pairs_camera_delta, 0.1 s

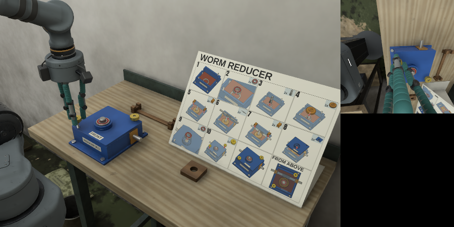R -284 10 966, 0 84 54, -5 -54 84, 28. Camera 629, -1 -84 -54

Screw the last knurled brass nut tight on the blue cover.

position x=+1 y=+0 z=+1 rotation rx=-0.3 ry=+0.2 rz=-0.2 grip=-11
